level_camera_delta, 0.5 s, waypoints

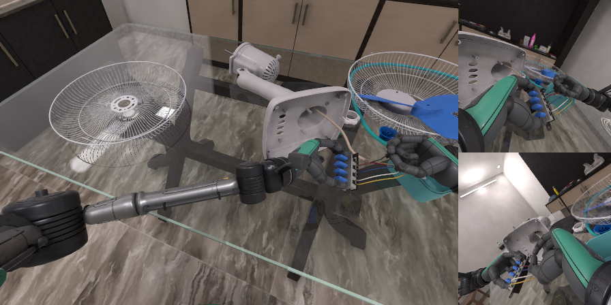R 327 401 314, -99 13 7, 5 -14 99, 0, tips 18 37 107, 19 53 109, 7 45 62, -10 43 56, -22 42 50. L 234 426 297, 88 45 -15, -24 17 -95, 59, tips 16 -9 124, 24 -82 126, 6 -85 126, -10 -43 56, -22 -41 51. Camera 542, -2 77 63, 100 2 0

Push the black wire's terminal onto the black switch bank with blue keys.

R502480492496505530500t501509495i502492495r500499500l501500500 L515488487492497463485t506454487i498526495m499524494r500500500l500500500
